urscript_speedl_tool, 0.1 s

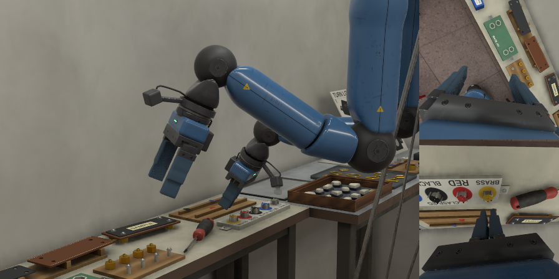R 40 444 1734, -46 86 23, -41 2 -91, 9. L -84 272 1218, -42 91 -4, -27 -8 96, 94. Base. Camera 504, 0 16 99, 100 1 0

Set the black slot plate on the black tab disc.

speedl(in_tool([-0.059, -0.019, 0.014, -0.30, -0.01, -0.68]), a=5) # right
rq_move(184) # right
speedl(in_tool([0.000, 0.000, 0.000, 0.00, 0.00, 0.00]), a=5) # left
rq_move(0) # left
set_base([0.000, 0.000, 0.00])
